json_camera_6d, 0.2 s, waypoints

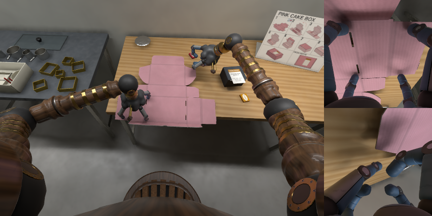R 219 -299 1029, -50 12 86, -63 -74 -26, 14, tips 0 0 178, 34 0 132, 0 34 132, -34 0 132. L -153 -6 909, -5 32 94, -75 61 -25, 166, tips 0 93 179, 93 1 178, -1 -93 179, -93 0 179. Base. Camera 810, 0 -51 -86
{"right": {"position": [0.219, -0.299, 1.029], "rotation": [-0.598, 0.667, -0.445, -0.625, -0.735, -0.261], "gripper": 0.014, "thumb": [0.000, 0.000, 0.178], "index": [0.034, 0.000, 0.132], "middle": [0.000, 0.034, 0.132], "ring": [-0.034, 0.000, 0.132]}, "left": {"position": [-0.153, -0.006, 0.909], "rotation": [0.661, 0.720, -0.211, -0.748, 0.614, -0.250], "gripper": 0.166, "thumb": [0.000, 0.093, 0.179], "index": [0.093, 0.001, 0.178], "middle": [-0.001, -0.093, 0.179], "ring": [-0.093, 0.000, 0.179]}, "base": [0.000, 0.000, 0.000]}

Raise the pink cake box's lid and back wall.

{"right": {"position": [0.199, -0.308, 1.069], "rotation": [-0.599, 0.690, -0.407, -0.636, -0.718, -0.283], "gripper": 0.014, "thumb": [0.000, 0.001, 0.178], "index": [0.034, 0.000, 0.132], "middle": [0.000, 0.033, 0.133], "ring": [-0.035, 0.000, 0.132]}, "left": {"position": [-0.154, -0.005, 0.914], "rotation": [0.662, 0.726, -0.187, -0.746, 0.614, -0.260], "gripper": 0.165, "thumb": [0.000, 0.093, 0.179], "index": [0.093, -0.002, 0.179], "middle": [0.000, -0.092, 0.179], "ring": [-0.093, 0.000, 0.179]}, "base": [0.000, 0.000, 0.000]}
